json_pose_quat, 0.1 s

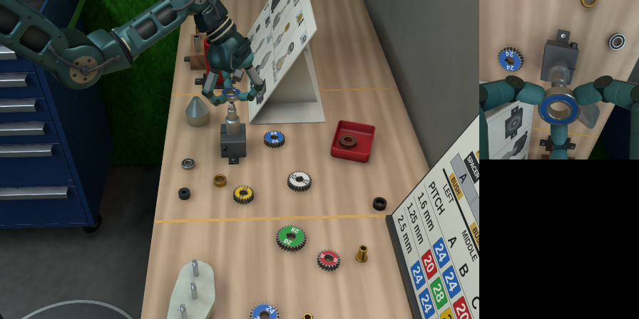R 583 32 151, 0 0 -100, -70 71 0, 35, tips 0 -25 136, 21 12 135, -24 14 136. Base. Camera 182 -833 858, 32 66 -68, 89 -46 -3
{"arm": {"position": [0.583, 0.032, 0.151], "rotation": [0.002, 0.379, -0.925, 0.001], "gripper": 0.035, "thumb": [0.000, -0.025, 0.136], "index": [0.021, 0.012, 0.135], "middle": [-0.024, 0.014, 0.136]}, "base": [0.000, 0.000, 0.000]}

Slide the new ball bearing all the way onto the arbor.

{"arm": {"position": [0.582, 0.031, 0.129], "rotation": [0.001, 0.378, -0.926, 0.001], "gripper": 0.020, "thumb": [0.000, -0.007, 0.125], "index": [-0.001, 0.003, 0.121], "middle": [0.001, 0.000, 0.117]}}
